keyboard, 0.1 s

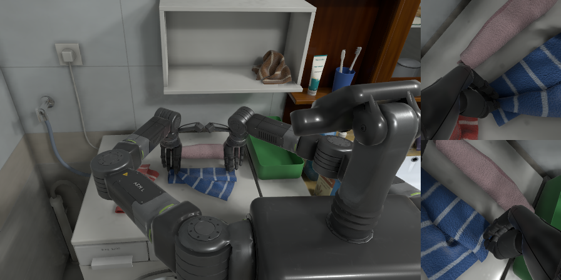R 93 747 883, 2 93 -37, -12 37 92, 0, tips 14 41 123, 21 53 126, 3 52 125, -12 53 122, -28 54 109. L -100 752 876, 2 92 -39, 0 -39 -92, 1, tips 16 -37 125, 21 -53 126, 5 -52 126, -12 -47 122, -27 -49 109. Base. Camera 786, 2 58 82, 100 -3 0

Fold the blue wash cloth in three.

R> r8 s6 i2 e1 z28 thumb 0 -3 0 index -1 3 0 middle 1 5 0 ring 0 -2 -1 little 2 1 -1 L> x1
